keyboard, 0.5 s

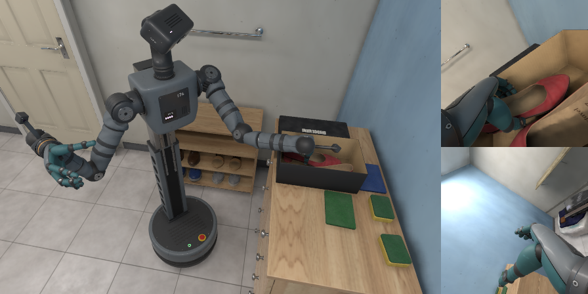R -358 525 508, 99 -12 -4, -3 7 -100, 96, tips 15 -12 123, 21 106 124, 4 106 125, -13 107 122, -28 104 102. L 360 800 808, 16 98 15, -23 19 -96, 57, tips 15 -10 124, 20 -83 125, 4 -80 125, -13 -77 121, -27 -77 109. Camera 855, 0 69 73, 100 -1 0

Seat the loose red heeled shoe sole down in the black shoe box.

L> d1 f8 z4 thumb -2 35 7 index 0 -23 3 middle 0 -12 2 ring 0 -6 1 little 0 -3 0
